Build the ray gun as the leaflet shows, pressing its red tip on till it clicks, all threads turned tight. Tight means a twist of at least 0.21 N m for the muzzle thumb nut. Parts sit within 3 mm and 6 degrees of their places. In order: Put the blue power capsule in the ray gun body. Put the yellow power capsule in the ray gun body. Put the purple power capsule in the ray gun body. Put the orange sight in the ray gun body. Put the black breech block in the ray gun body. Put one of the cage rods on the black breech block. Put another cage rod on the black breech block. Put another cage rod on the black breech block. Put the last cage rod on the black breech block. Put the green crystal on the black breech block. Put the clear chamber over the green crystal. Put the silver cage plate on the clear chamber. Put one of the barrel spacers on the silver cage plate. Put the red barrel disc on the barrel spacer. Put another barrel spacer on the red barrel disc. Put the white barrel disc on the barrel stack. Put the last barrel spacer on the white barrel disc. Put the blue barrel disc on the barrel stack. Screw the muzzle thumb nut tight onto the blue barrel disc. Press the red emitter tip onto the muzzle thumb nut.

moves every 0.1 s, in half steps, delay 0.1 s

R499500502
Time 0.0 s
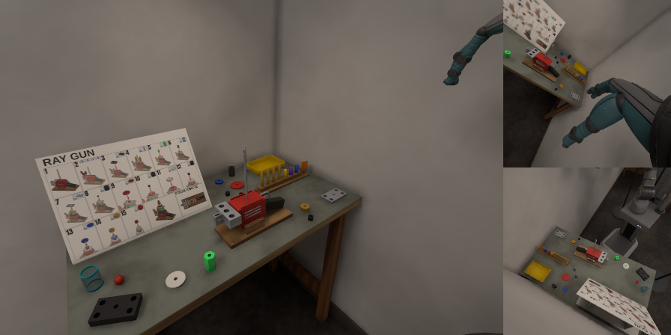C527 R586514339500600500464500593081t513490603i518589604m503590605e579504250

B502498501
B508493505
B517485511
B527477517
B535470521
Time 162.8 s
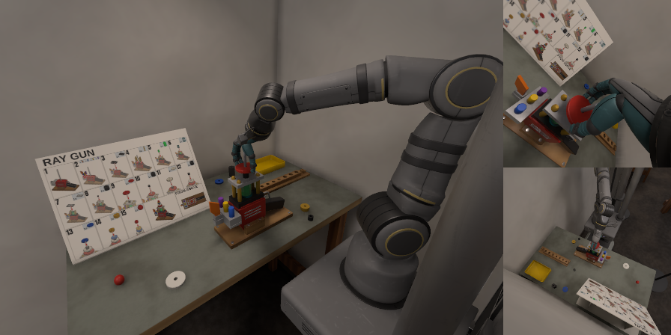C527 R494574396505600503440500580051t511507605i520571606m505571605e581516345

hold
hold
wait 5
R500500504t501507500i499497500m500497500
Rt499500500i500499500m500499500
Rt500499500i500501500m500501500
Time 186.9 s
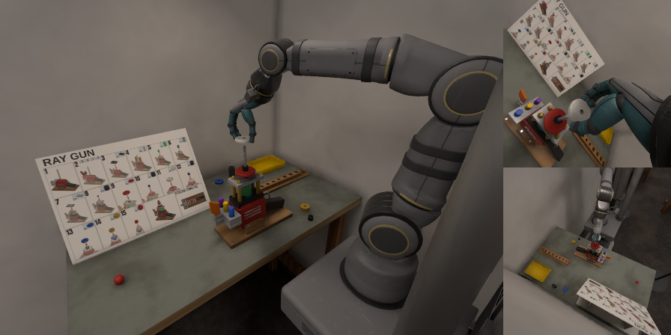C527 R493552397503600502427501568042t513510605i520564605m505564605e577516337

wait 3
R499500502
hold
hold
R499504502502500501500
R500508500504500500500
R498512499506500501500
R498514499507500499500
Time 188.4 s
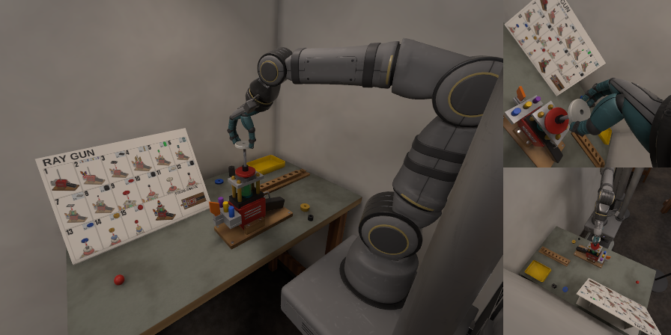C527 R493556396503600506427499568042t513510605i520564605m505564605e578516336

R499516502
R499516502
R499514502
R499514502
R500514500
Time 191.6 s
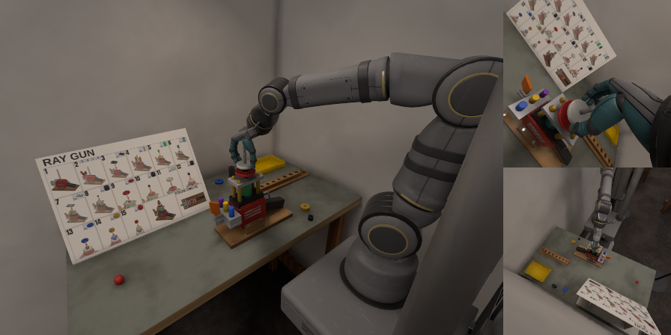C527 R493569397503600506427499568047t513507605i520566606m505566605e578516335

R527486590500472500500t500499500m500506500
R545518619497456501500
R562550626497442501500
R582576604497430501500m500501500
R599592575499420502500
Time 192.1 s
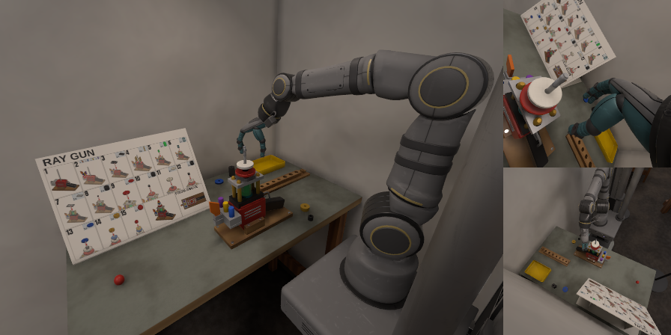C527 R500571414502600504412500548055t513505605i520573606m505572605e574515342

R610598527499414502500
R616596488499414502500
R616594456499416502500
R614592437497418501500
R613592428498420499500
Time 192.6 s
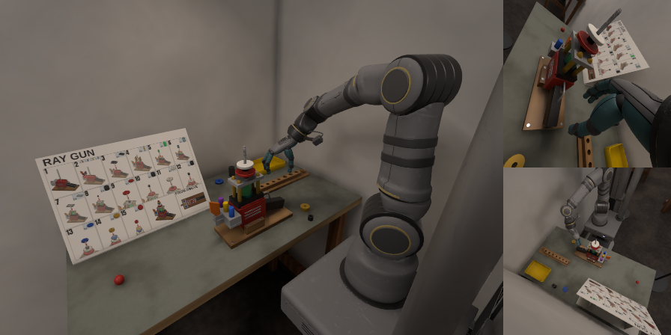C527 R522590416500600503400500493055t513506605i520573606m505572605e567515349

R613594428496420498500
R606600441497424497500
R592606458497434497500
R562598476497454497500e423530569
R533580488
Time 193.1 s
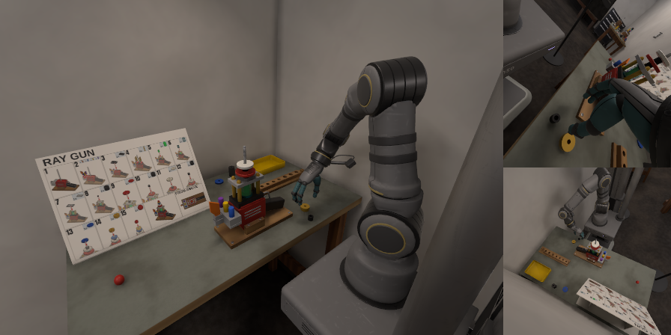C527 R542610404499600501416500446055t513506605i520573606m505572605e560517356

R512550497
hold
hold
R500502500
hold
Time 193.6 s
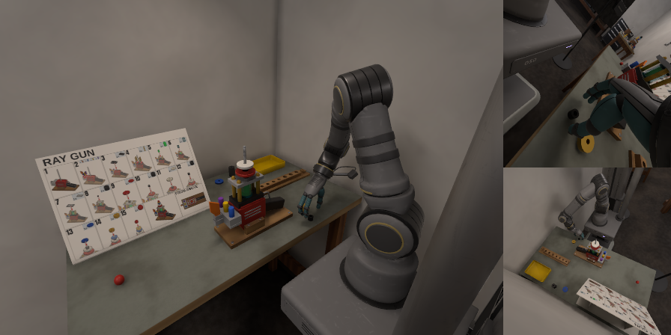C527 R545618403500600500420500440055t513506605i520573606m505572605e551521364

hold
R500508500t500505500i500496500m500495500
R500518500
R500524500t500505500i500496500m500495500
R499524502t500505500i500495500m500495500
R499522502t500504500i500495500m500495500
R501520503500498500500t500504500i500495500m500495500
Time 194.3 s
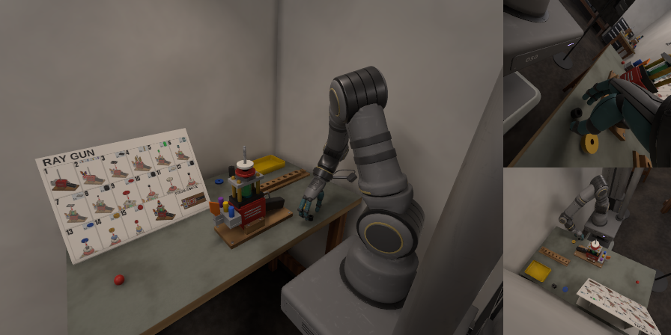C527 R545621403500600500420500440044t513511605i520568606m505567605e550522366

R502516501t500504500i500495500m500495500
R500514500t500504500i500494500m500495500
R500510500t500504500i500494500m500495500
R500508500t500504500i500494500m500495500
Rt500504500i500494500m500495500
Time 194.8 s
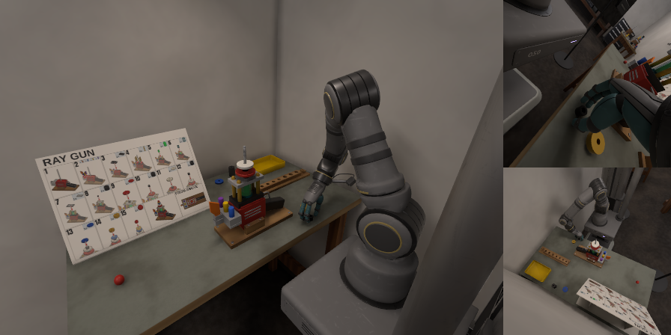C527 R545624403500600500420500439031t513516605i520560606m505559605e548523368

Rt500505500i500494500m500495500
Rt500505500i500493500m500495500
Rt500505500i500493500m500495500
Rt500505500i500493499m500495500
R501504503500500500500t500505500i500492499m500495500
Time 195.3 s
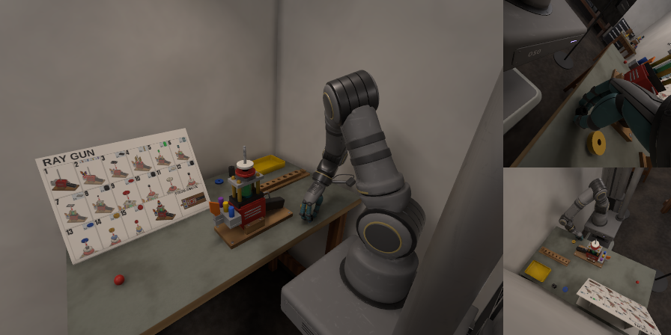C527 R545625403500600500420500439018t513522605i520553606m505552605e548524368

Rt500505500i500492499m500495500
Rt500502499i499498499m500499499
Rt500507498i499497498m500498498
Rt500511497i498496498m500496498
Rt501512497i498495498m500495498
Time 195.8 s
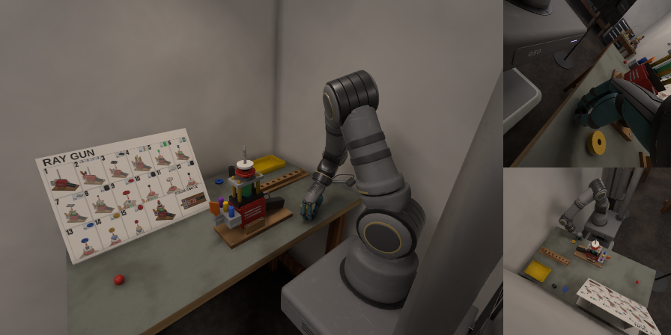C527 R545625403500600500420500440012t513524605i521548606m505549605e548524368

Ri498494498
R500500500m499495498
R500494500
R500482500
R500466500
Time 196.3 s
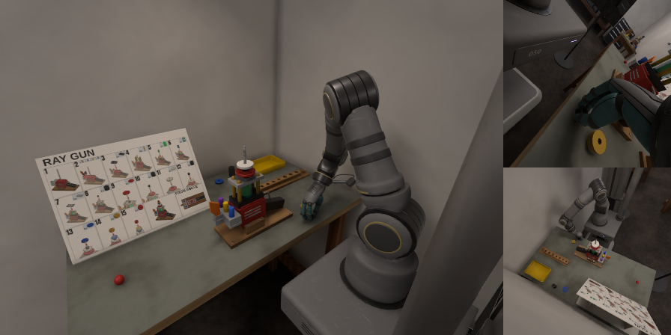C527 R545625403500600500420500439011t513525605i520548605m505549605e548524368

R499448502
R497430501
R494412499500502500500
R487396499500504500500
R479380498500506500500
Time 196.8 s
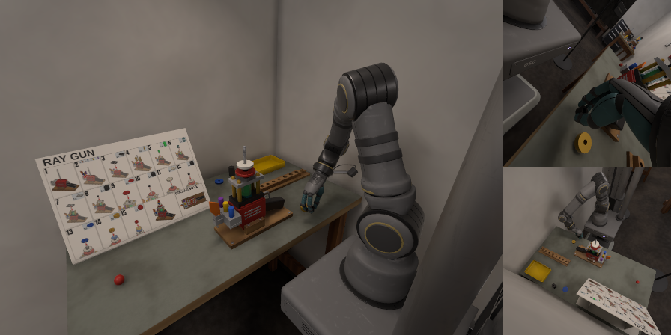C527 R545614403500600500420500440011t513525605i520548605m505549605e554519361

R467368497497510501500
R453358493497514501500
R437354490497520501500t500512497i499494498
R420354488500524500500
R406360486500528500500
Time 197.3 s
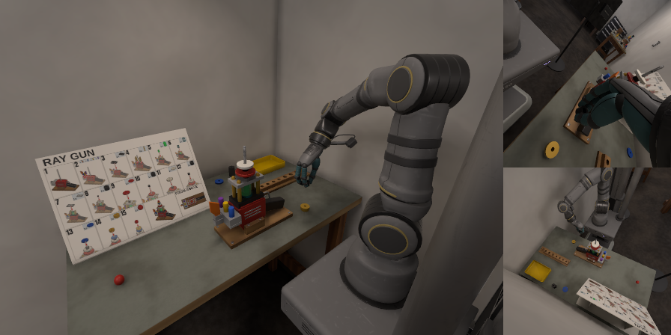C527 R538588402500600500416500446011t513525605i520548605m505549605e571515347

R391368484500530500500
R381378484499534502500
R373386483499536502500
R369390481499538502500
R372404480497538501500
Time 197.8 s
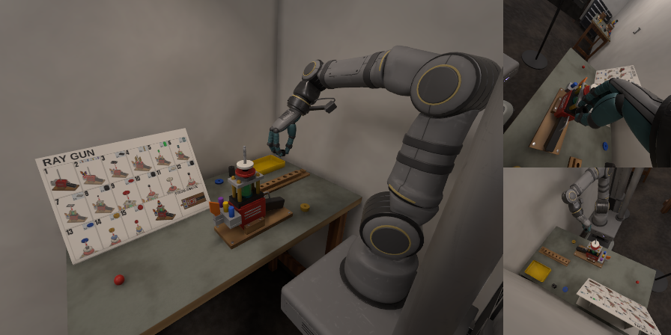C527 R517562400501600500407501464011t513526605i520548605m505549605e576515343

R377428483497536501500
R400464486499530502500
R434500492
R468518497
R491520501500504500500
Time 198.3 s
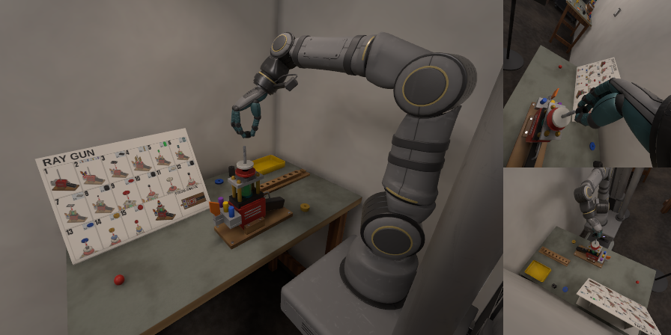C527 R494550396501600500401501486011t513526605i520548605m505549605e570515344

hold
hold
hold
hold
R499502502
R499506502499500502500
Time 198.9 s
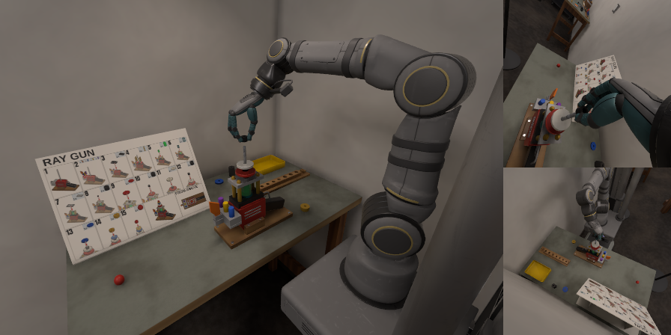C527 R493552396501600500401501488011t513526605i520548605m505549605e570515344

R501512503
R501514503
R502514501499500502500
R502514501
R500514500
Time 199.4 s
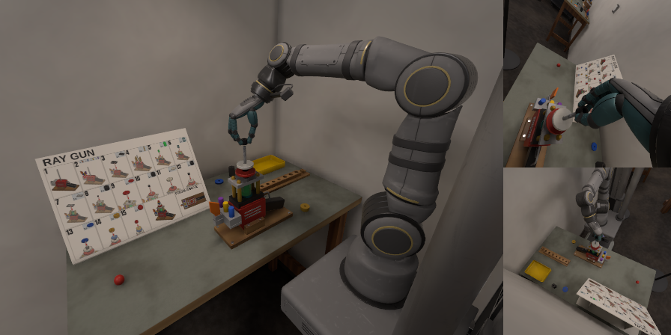C527 R493554396500600500401500488011t513526605i520548605m505549605e570515344

R499514502
R499516502
R501516503
R501514503
R501514503
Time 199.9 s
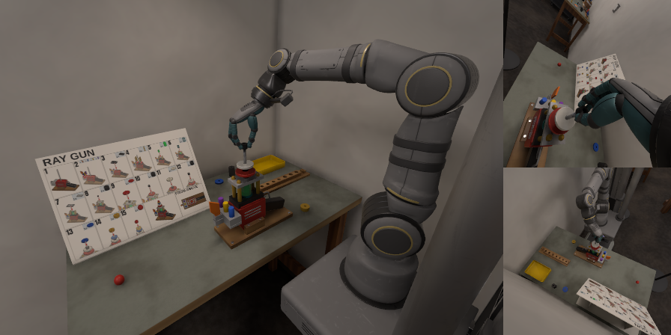C527 R493558396499600499401499488011t513526605i520548605m505549605e571515344

R499514502
R499514502
R500514500
R502514501
R502514501
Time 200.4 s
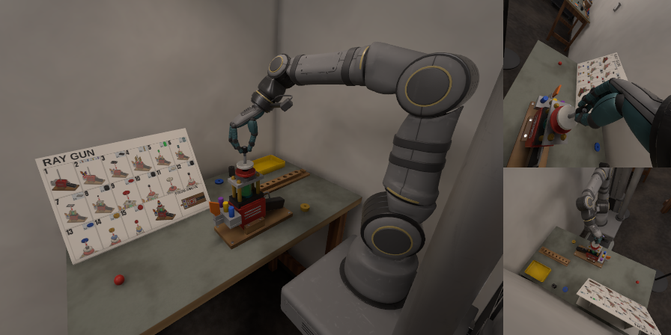C527 R493560396499600499401499488011t513526605i520548605m505549605e571515344

R501514503
R499514502
R499514502
R499514502
R499514502
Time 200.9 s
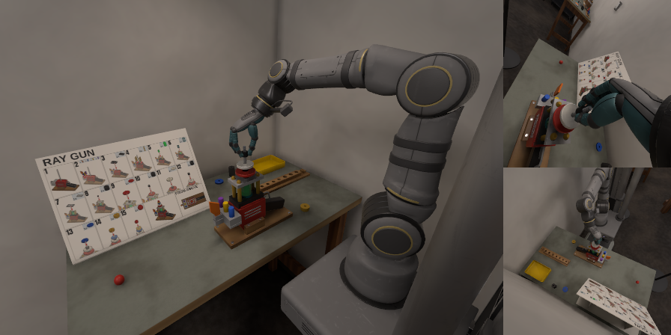C527 R493563396499600499401499488011t513526605i520548605m505549605e571515344

R501514503
R502514501
R502514501
R500514500
R499514502
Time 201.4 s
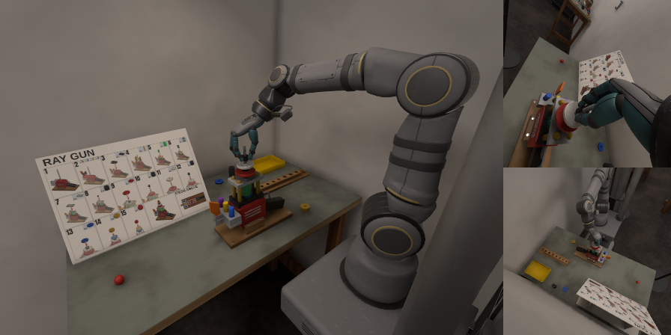C527 R493566396499600499401499488011t513526605i520548605m505549605e571515344

R499514502
R499512502
hold
hold
hold
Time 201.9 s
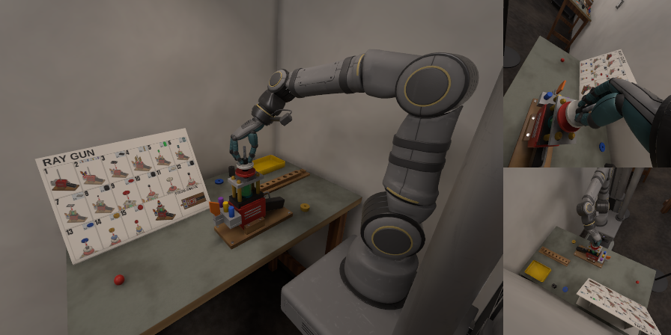C527 R493568396499600499401499488010t513526605i520548605m505549605e571515344

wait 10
Rt500508498i499496499m500496498
R501500503500498500500t500502500i500499500m500499500
Rt500499500i500501500m500501500
R501498503500500500500t500499500i500501500m500501500
R499480502t500498500i500502500m500502500
R497458507500506500500t500498500i500503500m500503500
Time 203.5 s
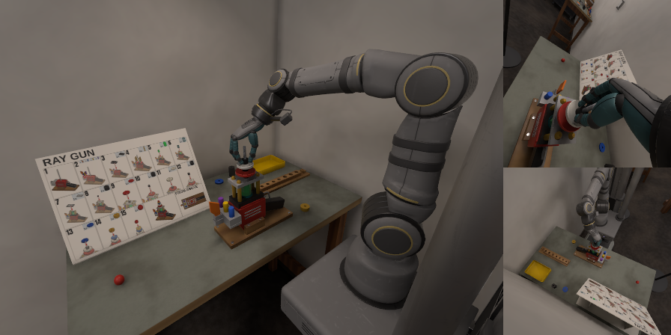C527 R493568396500600500401499487013t512524605i520550606m505550606e571515344

R484446537500522500500t500494500i500508500m500508500
R470454572502540501500t500490500i500513500m500512500
R454500602502556501500t500486500i500516500m500516500
R447550621502562501500t500485499i500517499m500517499
R442590627503562499500t500490499
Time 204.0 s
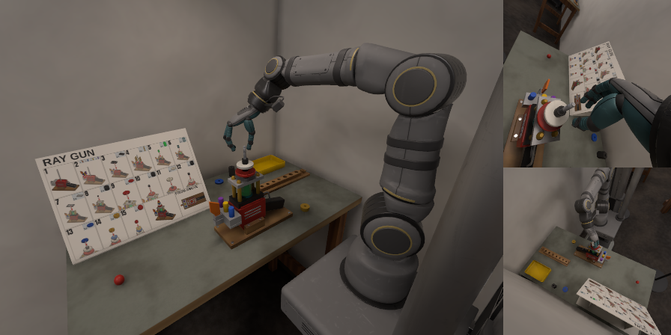C527 R489561404500600500400500504035t512515605i520562606m505562606e566515346

R443608630503558499500m500506500
R443614630504552500500e391538558
R443616630504548502500
R442618632504542500500
R442618632504536500500
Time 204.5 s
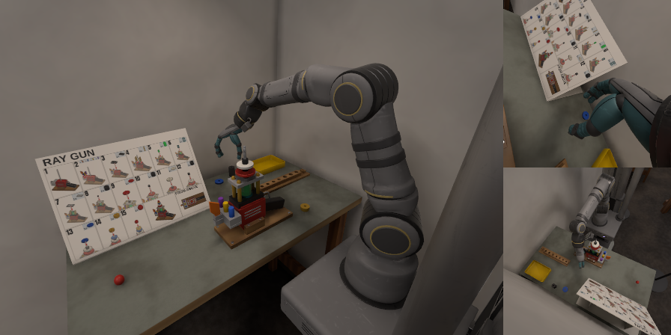C527 R478581429501600501409500542056t512505604i520574605m505573606e546520357

R444618633503528499500
R444618631502524501500
R443614628502518501500
R447612621
R459600591501506503500
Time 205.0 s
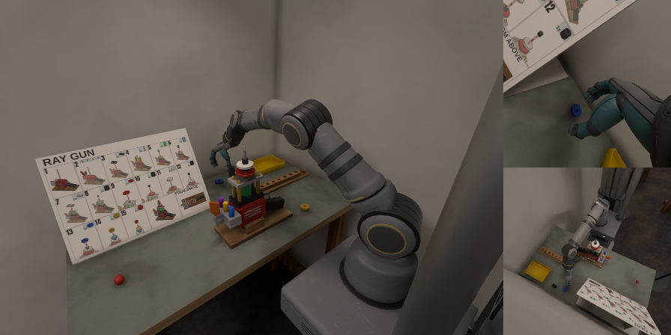C527 R467603455502600501419501559056t512505604i520574605m505573606e528541375

R475584559
R487554529
hold
hold
hold
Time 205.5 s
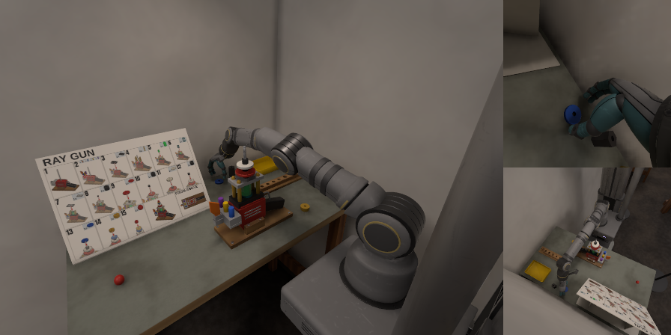C527 R461618468502600502421500561056t512505604i520574605m505573606e525562388

R502500501
hold
hold
R503516499t500502501i500498501m500498500
R504532500502502501500t501506500i500496500
R504540500t500504500
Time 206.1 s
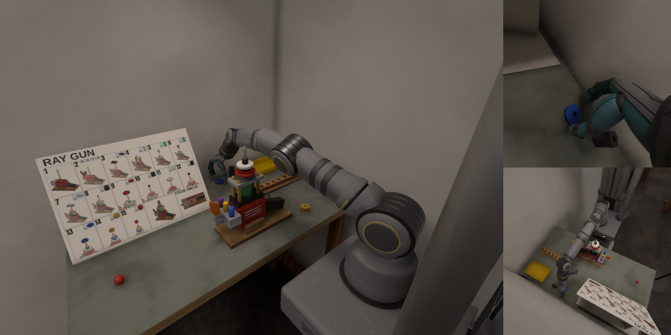C527 R461620468501600502421500561055t512506605i520573605m505573606e525562388

R502534501t500502500i500499500
R502520501t500506500i500497500m500495499
Rt500501500i500499500m500499499
Rt500505500i500496500m500498500
Rt500499500i500499500
R500502500
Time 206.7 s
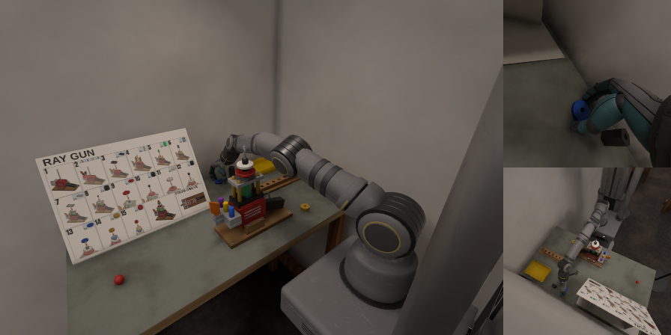C527 R461625468501600503422499562045t513511604i520568605m505569605e524563388

Ri500501500
Rt500504500i500495500m501495500
hold
R502502501500498500500t500505500m500495500
Ri500495500m500495500
Rt500505500i500495500m500495500
Ri500495500m500495500
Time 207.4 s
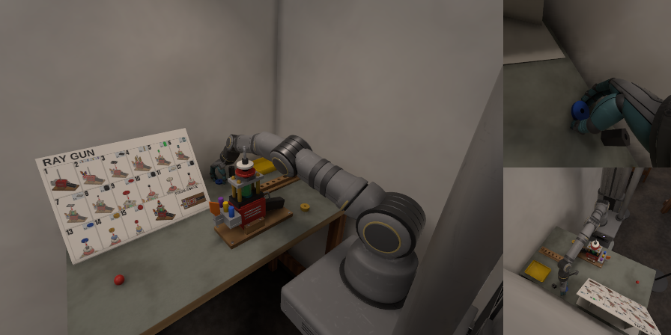C527 R461625468501600503421499562038t513513605i520562605m505563605e524563388

Rt500505500i500495500m500495500
Rt500502500i500499500m500499500
Rt500506499i499499499m500498499
Rt500507499i499498499
R500504500t500508499i499497500m500496499
R499508502i500497500
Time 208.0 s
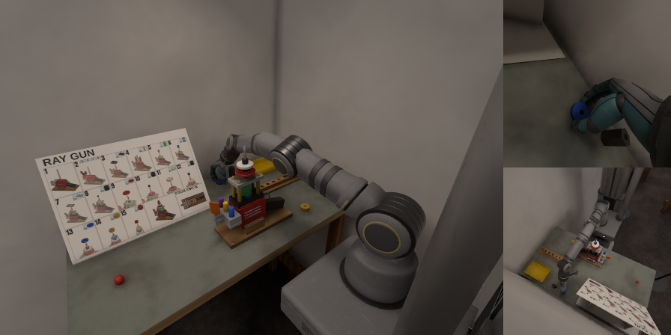C527 R461625468501600503421499561033t513514605i520559605m505560605e524563388

hold
Rm500497499
hold
hold
R500502500
R500494500
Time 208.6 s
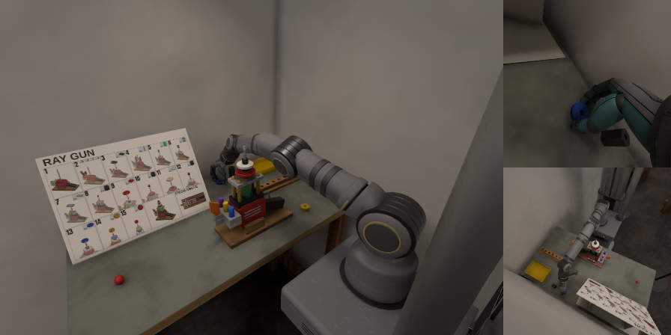C527 R461625468501600503421499561033t513513605i520558605m506559605e524563388

R500476500
R501454498
R504430491
R510412482500498500500
R517398464500494500500
